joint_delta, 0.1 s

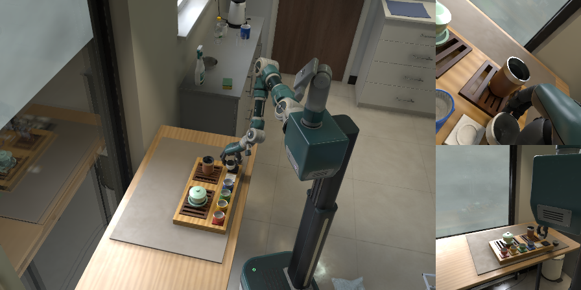R joints 35 95 -107 135 -19 -58 124, 238 -352 123, 1 -1 -100, 90 -44 1, 40, tips 15 20 124, 24 75 125, 6 75 125, -10 43 56, -22 42 51. Torso joints 813. Base. Camera 703 1066 1538, -20 -73 -66, -97 23 4

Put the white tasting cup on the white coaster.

R496445502516514432490485t503525494i498485497m499489497r500500500l500500500 B500500500
